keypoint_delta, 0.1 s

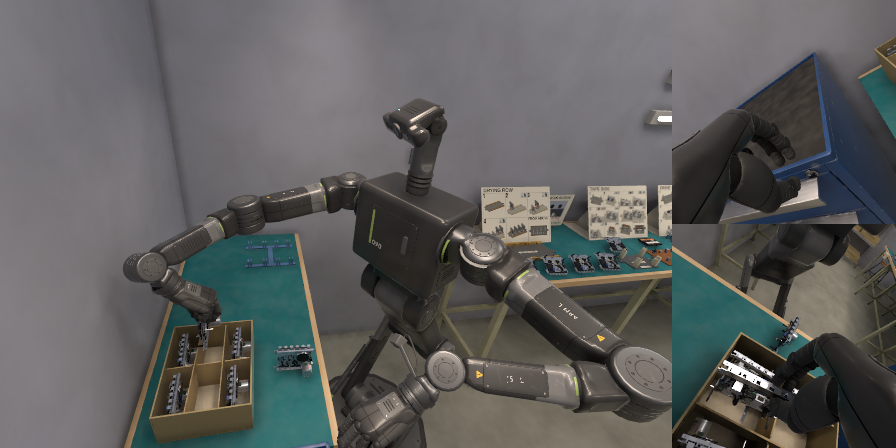R -301 687 653, -5 100 8, 98 3 19, 9, tips 15 34 124, 24 57 126, 6 58 125, -10 43 56, -22 42 51. L 85 669 339, -30 94 -15, 85 34 41, 19, tips 15 -30 124, 23 -64 125, 6 -64 125, -10 -40 66, -22 -39 59. Base. Camera 1686, 4 50 87, 100 -8 0

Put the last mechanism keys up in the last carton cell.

R496505493517499515500497510t502523491i497487495m499489495r500499500l500500500 L466500522519508512474493509t500512500i500488500m500488500r500500500l500500500
